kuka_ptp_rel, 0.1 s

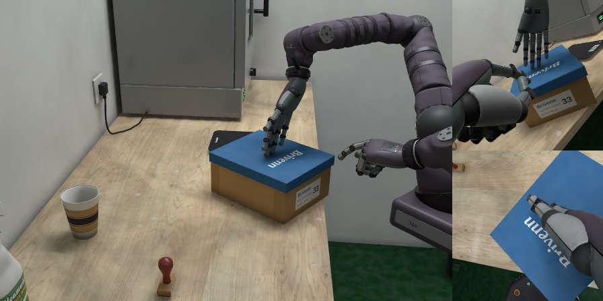R joints -33 -52 -48 127 -32 68 65, 300 -420 1095, 13 83 -55, 52 -53 -67, 31, tips 61 119 83, 27 159 110, 4 170 116, -18 161 111, -42 136 96. L joints 23 67 70 144 -142 35 81, 297 -229 1036, -4 -45 -89, -27 86 -43, 0, tips 35 -88 105, 29 -117 140, 6 -31 67, -9 -29 61, -21 -30 56. Torso joints 541. Camera 1234 427 1624, -56 -71 -43, -78 62 0

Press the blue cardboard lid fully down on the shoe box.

R: PTP_REL {A1 0.11, A2 0.03, A3 0.50, A4 -0.30, A5 0.31, A6 0.45, A7 0.06}
R: GRIP(31.4)
